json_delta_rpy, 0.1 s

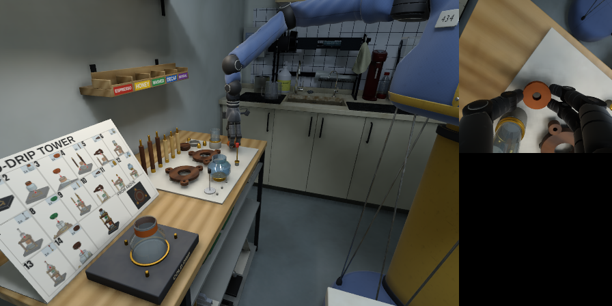R 596 -589 50, 0 0 -100, -1 100 0, 44, tips 0 -33 176, 15 34 178, -15 33 178. Base. Camera 873 518 492, -21 -89 -40, -97 23 1

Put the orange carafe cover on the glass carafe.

{"arm": {"position": {"x": 1.4, "y": 3.0, "z": 10.6}, "grip": 0.19}}
